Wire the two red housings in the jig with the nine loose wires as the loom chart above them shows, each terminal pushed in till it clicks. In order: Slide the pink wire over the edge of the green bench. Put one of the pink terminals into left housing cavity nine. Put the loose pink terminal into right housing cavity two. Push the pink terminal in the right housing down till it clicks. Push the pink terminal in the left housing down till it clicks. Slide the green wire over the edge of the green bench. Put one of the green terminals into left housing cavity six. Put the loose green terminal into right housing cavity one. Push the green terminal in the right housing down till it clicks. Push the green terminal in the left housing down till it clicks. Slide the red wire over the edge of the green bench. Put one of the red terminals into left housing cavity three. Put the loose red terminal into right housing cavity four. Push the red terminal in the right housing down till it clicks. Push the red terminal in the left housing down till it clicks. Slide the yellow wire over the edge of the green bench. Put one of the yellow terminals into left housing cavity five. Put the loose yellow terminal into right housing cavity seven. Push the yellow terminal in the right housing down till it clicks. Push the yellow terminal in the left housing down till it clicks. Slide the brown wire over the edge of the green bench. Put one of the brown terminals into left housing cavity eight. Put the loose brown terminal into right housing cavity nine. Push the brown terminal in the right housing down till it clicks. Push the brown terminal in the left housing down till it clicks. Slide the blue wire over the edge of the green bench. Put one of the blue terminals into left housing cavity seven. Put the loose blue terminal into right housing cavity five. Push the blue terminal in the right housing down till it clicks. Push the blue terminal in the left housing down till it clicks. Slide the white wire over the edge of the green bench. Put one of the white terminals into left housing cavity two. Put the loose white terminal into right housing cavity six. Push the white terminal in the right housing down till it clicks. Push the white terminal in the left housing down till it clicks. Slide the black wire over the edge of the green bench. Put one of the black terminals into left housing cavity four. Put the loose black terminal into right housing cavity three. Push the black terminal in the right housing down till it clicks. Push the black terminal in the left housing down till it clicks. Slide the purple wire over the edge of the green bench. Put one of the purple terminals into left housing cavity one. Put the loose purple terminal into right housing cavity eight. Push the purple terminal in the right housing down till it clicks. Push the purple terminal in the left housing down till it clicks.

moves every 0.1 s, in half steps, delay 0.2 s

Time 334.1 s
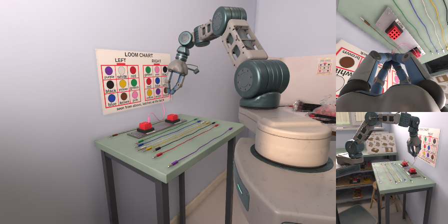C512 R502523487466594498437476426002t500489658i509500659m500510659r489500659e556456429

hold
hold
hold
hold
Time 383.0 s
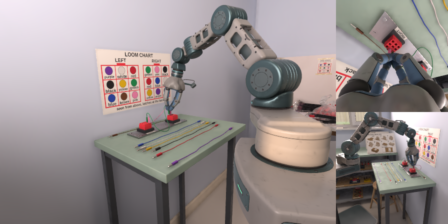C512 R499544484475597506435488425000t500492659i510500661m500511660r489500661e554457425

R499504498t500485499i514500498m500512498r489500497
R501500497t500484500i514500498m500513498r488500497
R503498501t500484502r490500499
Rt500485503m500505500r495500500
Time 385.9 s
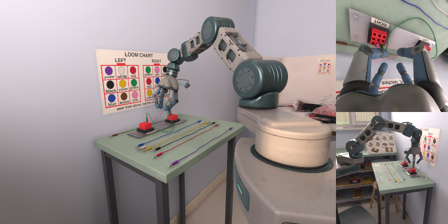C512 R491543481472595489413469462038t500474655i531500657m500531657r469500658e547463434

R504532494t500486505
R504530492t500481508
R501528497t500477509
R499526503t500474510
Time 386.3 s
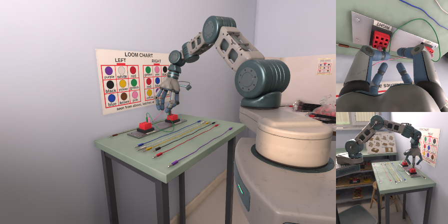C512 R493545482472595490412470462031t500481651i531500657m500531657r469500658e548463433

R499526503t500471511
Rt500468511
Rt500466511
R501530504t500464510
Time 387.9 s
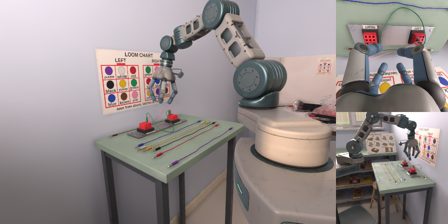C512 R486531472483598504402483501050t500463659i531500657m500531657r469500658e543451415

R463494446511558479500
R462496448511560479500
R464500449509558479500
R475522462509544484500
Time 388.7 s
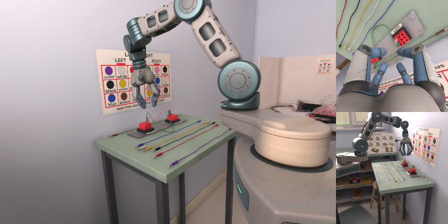C512 R475535454516597518425500566044t500468658i531500657m500531657r469500658e519452403

R510524511500500500500
R508518510
R505512507
R503512503
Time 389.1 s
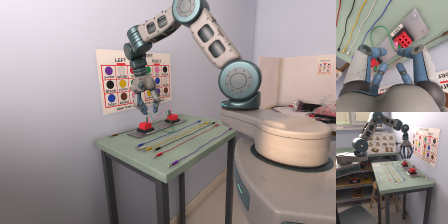C512 R477541456516597518426500567044t500468658i531500657m500531657r469500658e519453405

R502514499
R499518496e502510506
R498526494i502500501
R500534496i505500503
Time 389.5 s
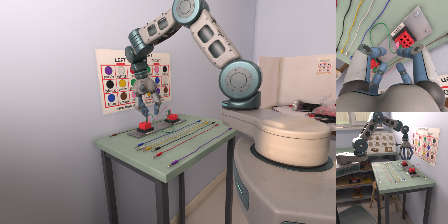C512 R477543456516597518426500567044t500468658i527500655m500531657r469500658e519454406

R502540495i509500505
R508538497i515500508
R513532501i520500510
R511528507i526500512
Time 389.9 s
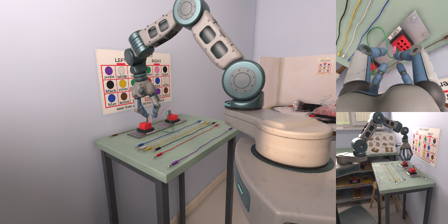C512 R475546454514597518425498567044t500468658i517500649m500531657r469500658e519455406

R506528511i529500513
Ri533500514
R506528511i537500514
R506530511i540500514
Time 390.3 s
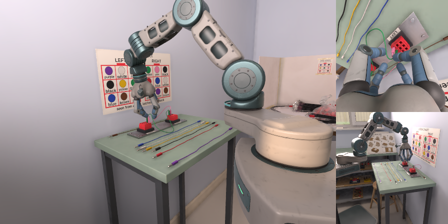C512 R475546454514597517426499567044t500468658i516500649m500531657r469500658e518455406

Ri541500514
R503530508i542500513
R503516508i543500513
R502498506i544500512
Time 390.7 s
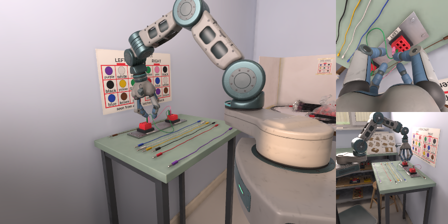C512 R475545454514598517426499567044t500468658i518500651m500531657r469500658e519455406

R500474504i543500510
R498452494t500504500i521500506m500496500r504500500
R504440477504508494500t500509497i475500493m500487496r513500495
R519444459505516492500t500521489i442500476m500469484r532500483
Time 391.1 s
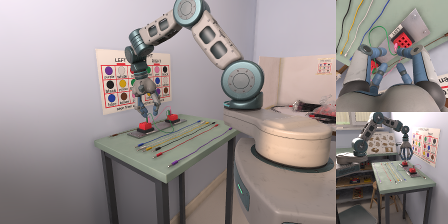C512 R475541455515597517426500567044t500468658i551500663m500531657r469500658e519453404

R532478437506528487500t500504498i479500493m500495498r505500498
R546508417507538485500t500494503i503500500m500509504r491500504
R553522408506542483500i516500507
R553524406506542483500r490500505
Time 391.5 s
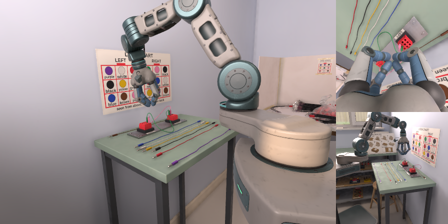C512 R481533445524595517437502578014t500481652i514500651m500514651r487500651e520449397

R551526407506540483500
R551528408505538483500m500501501
R548530416503534486500i501500501e519498489
R544532422503528490500
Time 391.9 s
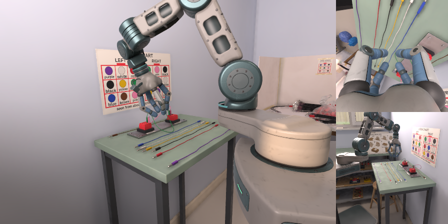C512 R493539422541590512466503594036t500473657i527500657m500527657r473500657e522447390

R542536429501524491500
R537538433502520493500
R529532447500514496500
R520522463499510496500
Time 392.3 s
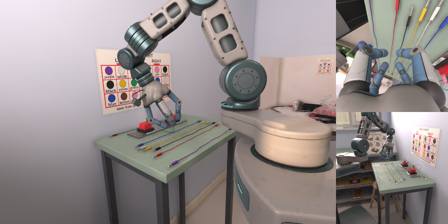C512 R502545408549587507482502598036t500473657i528500658m500528658r473500658e525447389

R509512479
hold
hold
hold
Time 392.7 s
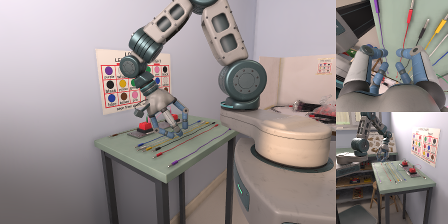C512 R505549401551586505487502599036t500473657i528500658m500527658r473500658e525446388

R500518500
R498536501
R498542501
R499536498
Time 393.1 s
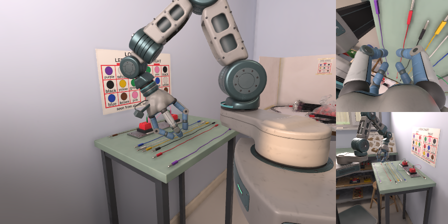C512 R505552401551586504488502599036t500473657i528500658m500527658r473500658e523448389

R502528499
R499520498
R490510489
R478504476
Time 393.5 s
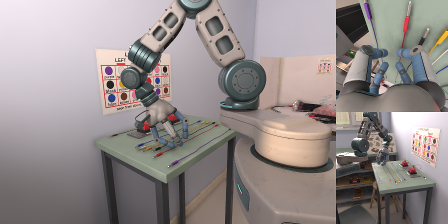C512 R505559401551586504488502599036t500473657i526500657m500528658r473500658e519450389

R468502465
R461500457i504500502
R460500455i505500502
R460500455i506500502
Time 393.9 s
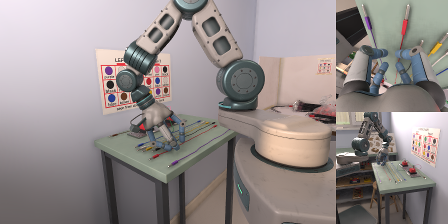C512 R499559395551586505488502599036t500473657i524500656m500528658r473500658e514451386

R461502457
R460502455i506500502
R460502455i507500502
R461502457
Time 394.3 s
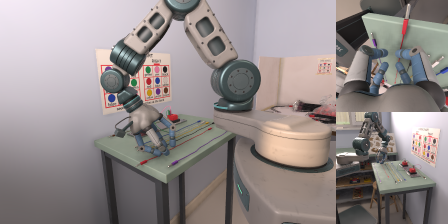C512 R491559386551586505488502599036t500473657i525500657m500528658r473500658e507452381

R469502467i508500502e481512488
R478500476
R486494484i509500503
R484488485501500502500t500504501i501500502m500496500r504500500
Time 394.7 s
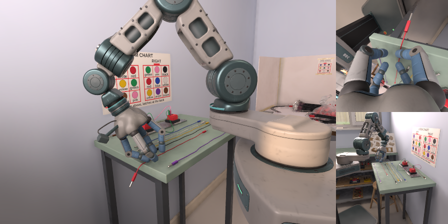C512 R484559378551586505488502599036t500473657i525500656m500528658r473500658e503454378

R478488480508500504500t500508497i487500495m500485494r515500494
R473490474515500507500t500503500i494500499m500497500r503500500
R466502466525498510500t500512495i480500491m500482492r518500492
R462512465531496514500t500497501i502500501m500504502r496500502
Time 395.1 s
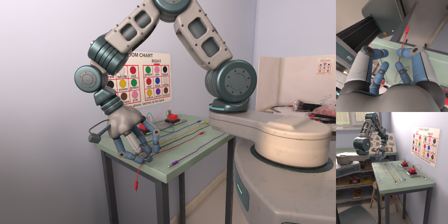C512 R480557374549587508488498599023t500478656i523500656m500520655r480500655e502454374

R459518464533496515500t500497501i504500502m500505502r495500502
R462518465533496515500t500494503r490500504
R469514473528498513500
R479510482521498509500
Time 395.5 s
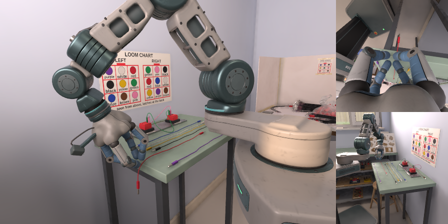C512 R471560367540587528487475596024t500477656i520500656m500520656r480500656e496457359

R491506493
R497502497
hold
hold
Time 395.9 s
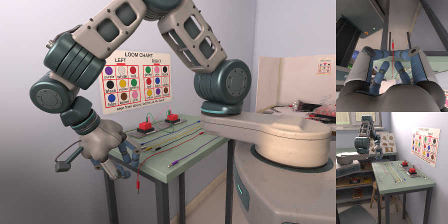C512 R467561364536585539488463592028t500476657i523500657m500523657r477500657e494459353

R500500500502500499500
hold
R501506502500500500500
R503520503499500503500
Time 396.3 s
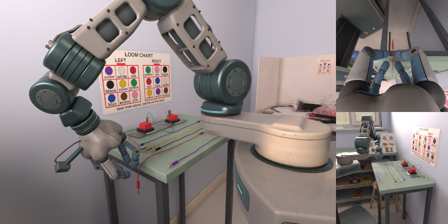C512 R467561364536585539488462592028t500476657i523500657m500523657r477500657e493459353

R505538507497500503500
R507556512495500504500
R511562517493500505500
R517546522
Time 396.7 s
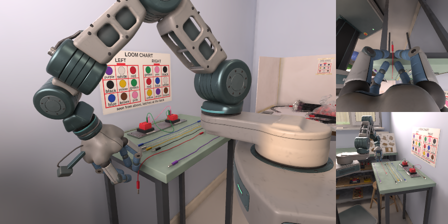C512 R468569366534586538488464592028t500476657i523500657m500523657r477500657e492461354

R518524521t500505500i496500500m500496500r504500500
R515512518
R511506513t500505500i496500500r504500500
Rt500505500i496500500m500496500r504500500
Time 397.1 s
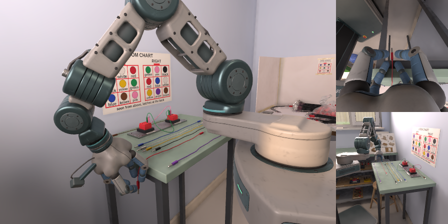C512 R471576369533587536489465593024t500479658i522500657m500522657r478500657e491463357

Rt500505500i496500500m500496500r504500500
Rt500505500i496500500m500496500r504500500
Rt500505500i496500500m500496500r505500500
Rt500505500i496500500m500496500r505500500
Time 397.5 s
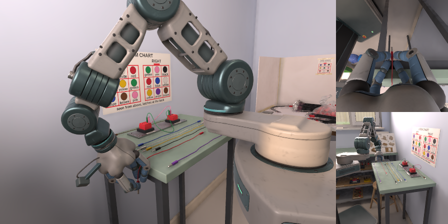C512 R472577371533587536489465593013t500485658i517500657m500517657r483500657e492462357

Rt500505500i496500500m500496500r505500500
Rt500506499i495500500m500496500r505500500
Rt500501499i495500500m500495500r505500500
Rt500501499i494500500m500494500r506500500
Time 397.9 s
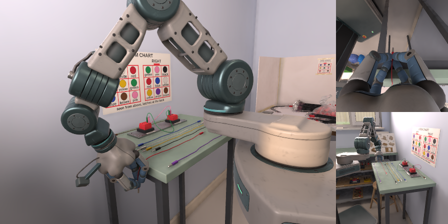C512 R472577371533587536489466593005t500489658i513500658m500513658r487500658e492462357

Ri493500499m500493499r507500499
Ri492500499m500492499r509500498
Ri491500498m500491498r510500498
Ri494500498m500490498
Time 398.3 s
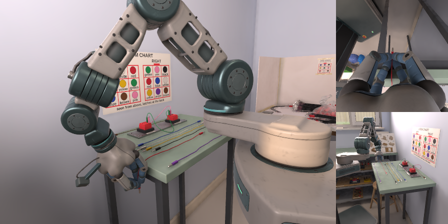C512 R472577371533587536489466593005t500489659i511500660m500512660r488500660e492462357

Rt500508496i486500492m500486492r515500492
Rt500509496i485500492m500485492r516500491
Rt500509496
Rr515500492
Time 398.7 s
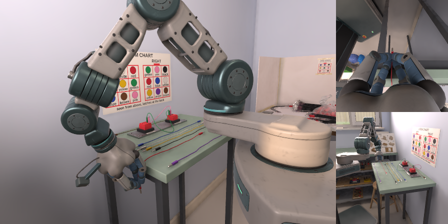C512 R472577371533587536489466593003t500489658i510500660m500511660r489500661e492462357

hold
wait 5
R501500502
Re494494496
Re488486490
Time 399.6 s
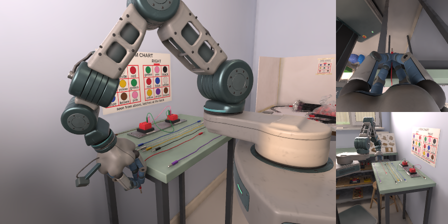C512 R472577371533587536489466593002t500490658i510500660m500511660r489500661e492462357

Re483484483
Re482484481
Re482486479
Re483486478
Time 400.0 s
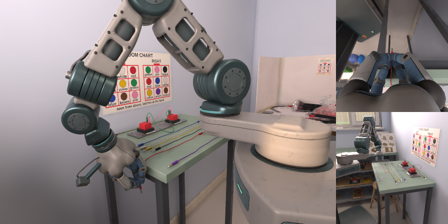C512 R472577371533587536489466593002t500490658i510500660m500511660r489500661e488460354

Re485490478
Re487490477
Re487492477
Re490494478
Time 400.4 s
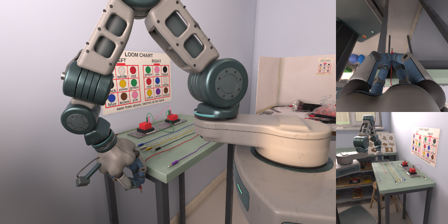C512 R472577371533587536489466593002t500490658i510500660m500511660r489500661e485457350

Re492496477
Re492496477
Re494496477
Re494498479
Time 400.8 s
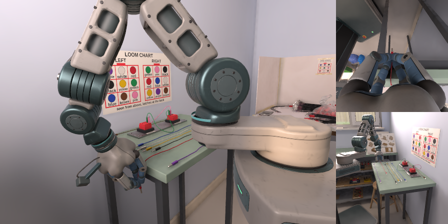C512 R472577371533587536489466593002t500490658i510500660m500511660r489500661e483456345

Re497500480
Re499502479
Re501502478
Re502504478
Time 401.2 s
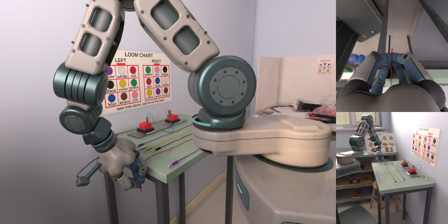C512 R472577371533587536489466593002t500490658i510500660m500511660r489500661e482456341

Re503504480
Re505506479
Re507508478
R499500498e509510478
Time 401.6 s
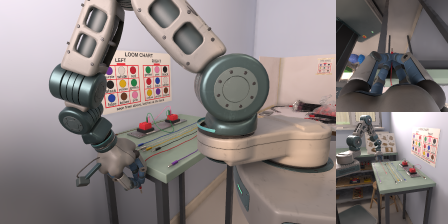C512 R472577371533587536489466593002t500490658i510500660m500511660r489500661e482458337

R499494498500498500500e514506480
R499478498501490502500e525490480
R497456497501482502500
R495434493503472501500
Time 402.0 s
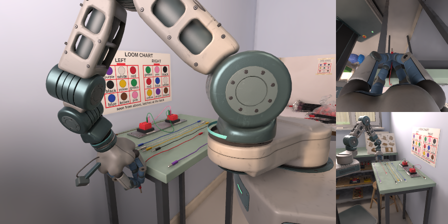C512 R472575370531588537486466593002t500490658i510500660m500511660r489500661e486458332

R495420491502464499500
R495412491504460499500
R496408495504458500500
R494402496504454500500
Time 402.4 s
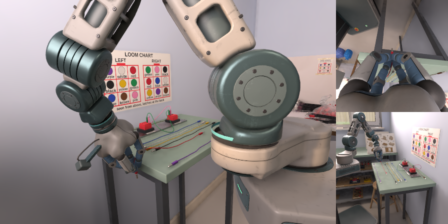C512 R470558369520587545464464586002t500490658i510500660m500511660r489500661e500448327

R495396498504448499500
R494398500504446499500
R494400502504446500500
R495402504504446500500
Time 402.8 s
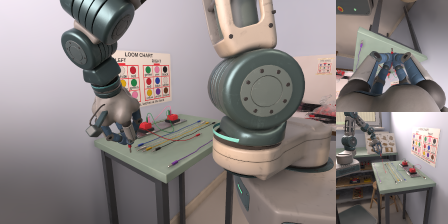C512 R468534369499586551432462562002t500490658i510500660m500511660r490500661e523441324

R495404504504446500500
R493408505504446499500
R492408503504444499500e579518501
R493406505504444500500
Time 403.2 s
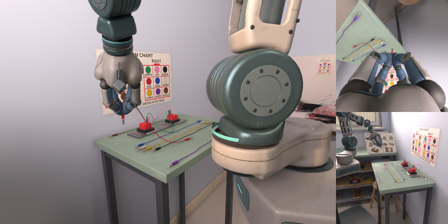C512 R467516369480585549415460533002t500490658i510500660m500511660r490500661e545442326

R495406504504446500500
R493406505503446501500
R491406505503444501500
R493402505504444500500
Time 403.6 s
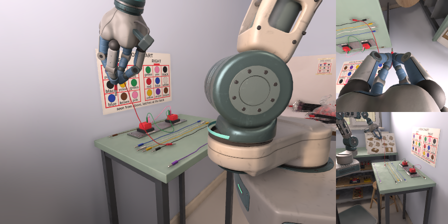C512 R465493369458583537409459490002t500490658i510500660m500511660r490500661e557447326

R492406507504446500500
R495428517502450499500
R502452527501452497500
R510494545500458496500e529508636
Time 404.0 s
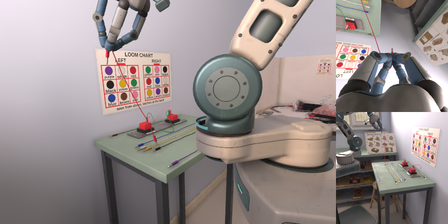C512 R463476370448582523418460459002t500490658i510500660m500511660r490500661e559451334

R520544561500466494500e544504637
R527574567499472492500e552496624
R527582567498474490500e543484599
R525582563498474490500e526474565
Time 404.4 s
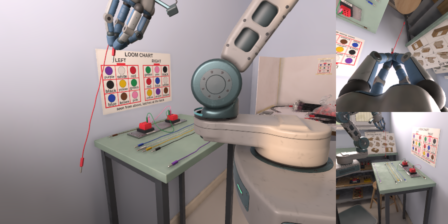C512 R467482382448585510430464438002t500490658i510500660m500511660r490500661e567452360

R525582563498474490500
R526582565499474492500
R525580568499476492500
R521574575499476492500
